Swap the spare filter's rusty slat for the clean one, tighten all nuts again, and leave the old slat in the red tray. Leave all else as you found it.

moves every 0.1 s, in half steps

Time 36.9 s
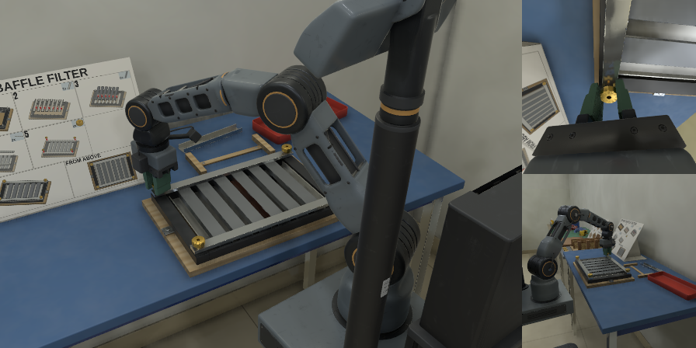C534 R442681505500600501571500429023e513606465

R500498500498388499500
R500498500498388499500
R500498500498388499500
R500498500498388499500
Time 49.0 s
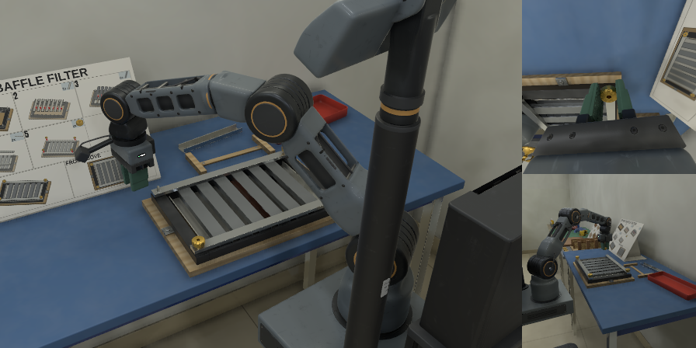C534 R432674498500600500439500579023e508610464

R482500491501592498500
R480500488501592498500
R480504488502594501500
R482514489502590501500
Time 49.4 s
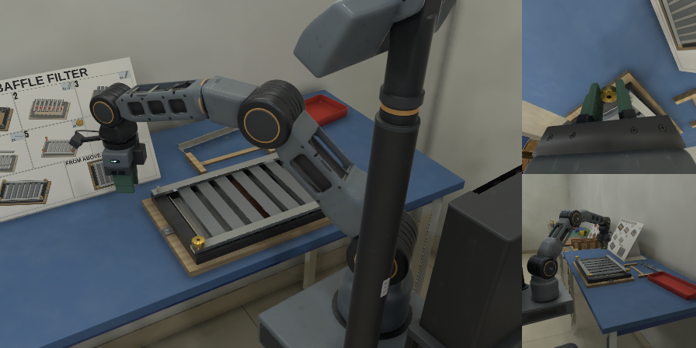C534 R427674496500600500514500599023e505612463

R488544492500564500500
R493572496500536500500
R498574499499516502500
R500558500
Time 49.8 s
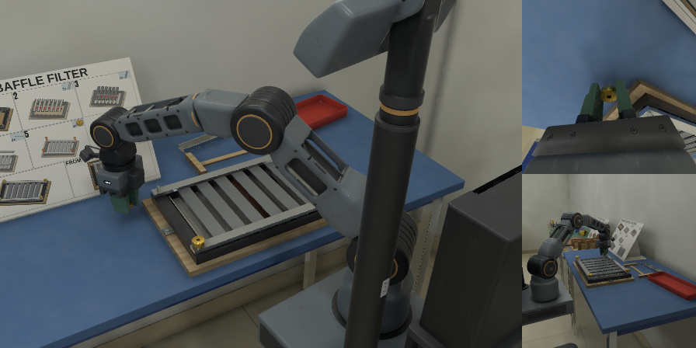C534 R425687495500600500538500593023e501616464

R502540501500500500500
R502528499
R501514498
R500504500
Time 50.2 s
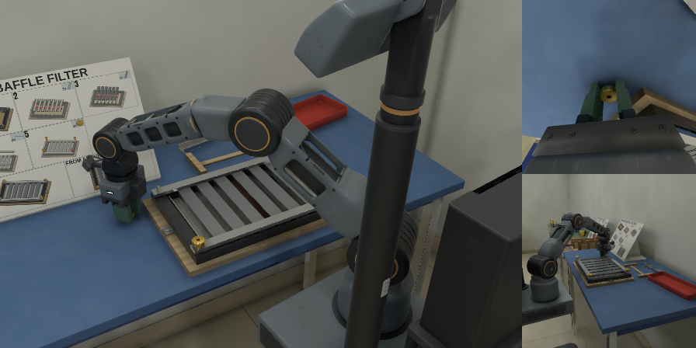C534 R426693495500600500538500593023e500617464

hold
hold
R500504500500500500517
hold
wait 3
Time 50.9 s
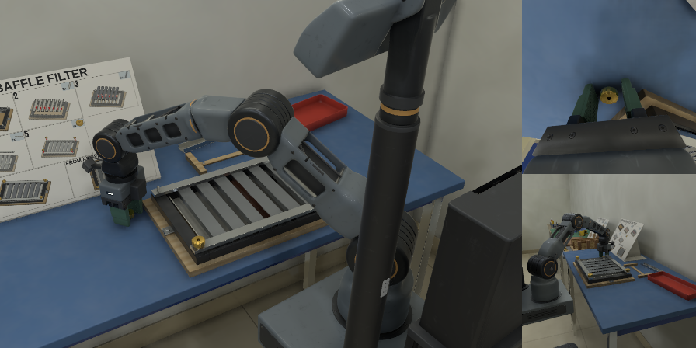C534 R426694495500600500538500593040e500617464

hold
R500486500
R500466500
R500442500500502500504
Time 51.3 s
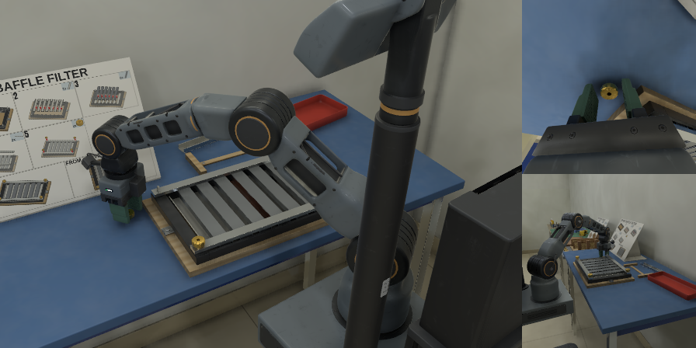C534 R426690495500600500538500593040e501616464

R500418500
R511412491500520500500
R530426473500554500500
R546454461501580498500
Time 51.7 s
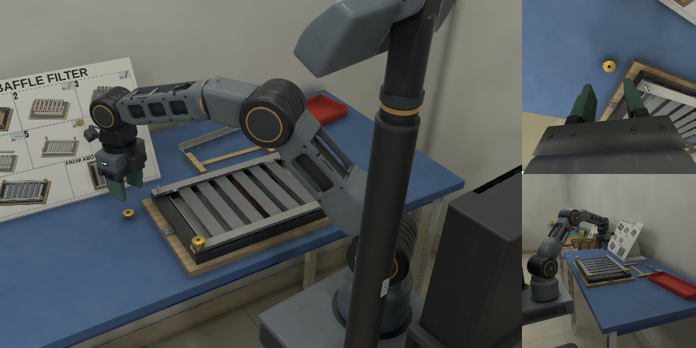C534 R429673492500600500555500583044e507610461

R554480455501594498500
R557496452500600500500
R557500452500600500500
R557500452501600498500
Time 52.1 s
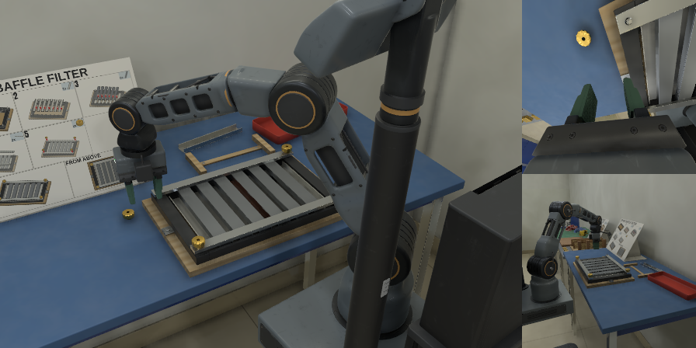C534 R439671483500600500594500534044e518600455

R557500452501602498500
R557500452500602500500
R557500452500602500500
R557500452501602498500
